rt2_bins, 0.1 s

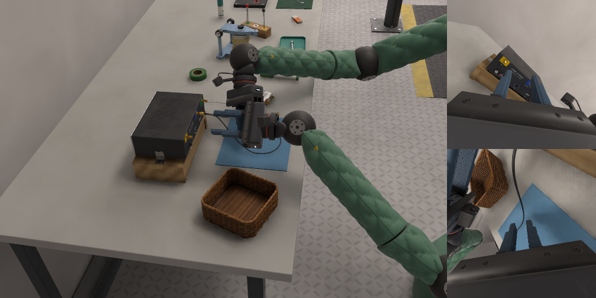R 901 71 909, -5 71 -70, 73 -46 -51, 21. L 960 157 998, 100 -8 -1, -6 -84 54, 40. Camera 768 1096 1710, 15 -75 -64, -99 -13 -7

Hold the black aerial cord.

0 128 128 128 128 128 128 206 128 128 128 128 128 128 162
